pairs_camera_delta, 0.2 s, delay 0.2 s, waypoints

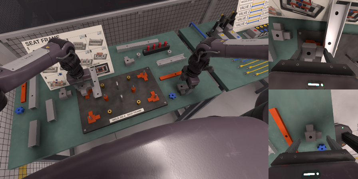R 297 -25 775, 0 50 87, 16 86 -49, 93. L -281 -18 750, 0 49 87, 94 -29 17, 71. Base. Head -20 60. Camera 707, 0 -50 -87

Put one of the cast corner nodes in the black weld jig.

R: position x=+0 y=+0 z=+0 rotation rx=-0.2 ry=-0.2 rz=+0.2 | L: position x=+0 y=+4 z=+8 rotation rx=+0.1 ry=+0.0 rz=-0.1 grip=-39 | base forward=+0 left=-1 turn_left=+0.0
